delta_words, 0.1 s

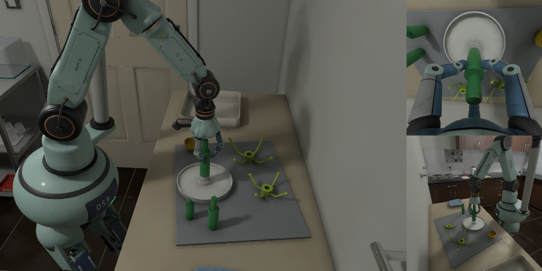R 9 678 892, 0 100 -1, 45 1 89, 28, tips 0 -22 145, 19 11 145, -19 11 145. Base. Camera 818, 0 56 83, 100 0 0

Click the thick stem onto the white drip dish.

R down 9 near 1 tipaway 0 close 15t500527484i465480472m535479472 B500500500
